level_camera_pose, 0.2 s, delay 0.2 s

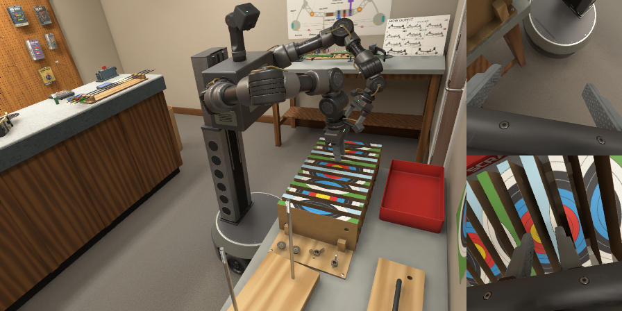R 309 591 924, 14 99 1, -61 9 -79, 30. L 484 660 1316, -53 85 -3, -6 0 100, 110. Base. Camera 785, -7 50 86, 99 14 0
R577648481514599501439509421030 L621665579447585497494500600110 B500500500

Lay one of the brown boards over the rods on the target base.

R595657492500600500450500414030
